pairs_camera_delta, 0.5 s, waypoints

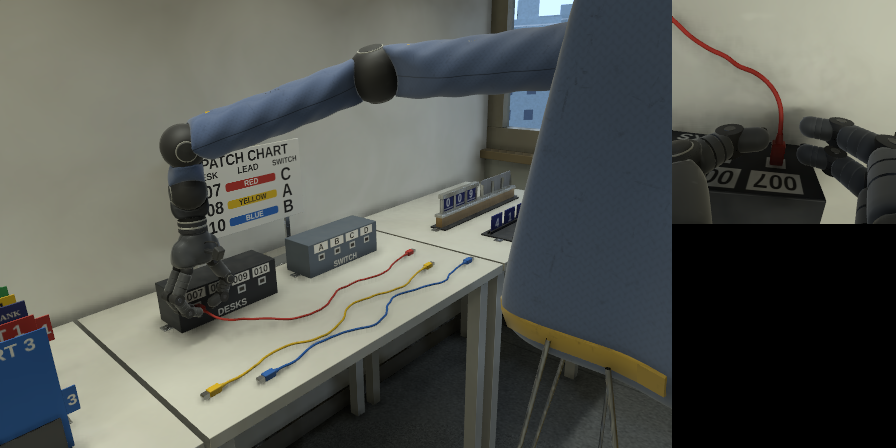R -288 187 1126, 6 97 25, -65 23 -72, 27, tips 0 -26 158, 15 24 160, -15 24 160. Base. Camera 565, -5 -95 -31

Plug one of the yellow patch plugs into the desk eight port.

position x=+32 y=+0 z=-76 rotation rx=-0.7 ry=-28.1 rz=-8.4 thumb thumb_x=+0 thumb_y=+0 thumb_z=+0 index index_x=+0 index_y=+0 index_z=+0 middle middle_x=+0 middle_y=+1 middle_z=+0 | base forward=+0 left=+0 turn_left=+0.0
